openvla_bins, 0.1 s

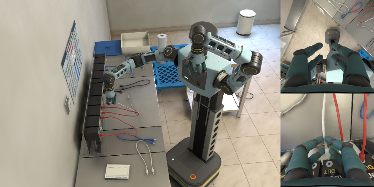R -206 67 1899, 5 74 67, -12 67 -74, 2, tips 18 -16 130, 19 2 130, -19 12 130, -19 -13 130. L 279 -103 1332, 6 74 67, -65 -48 59, 22, tips 19 19 131, 19 -19 131, -19 -19 131, -19 19 132. Base. Camera 2325, -6 -74 -67

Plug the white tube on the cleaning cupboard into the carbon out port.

128 128 128 128 128 128 0 128 128 128 128 128 128 128 128 128 128 128 128 128 128 128 128 128 128 50 128 128 128 128 128 128 128 128 128 128 128 128 128 128 128
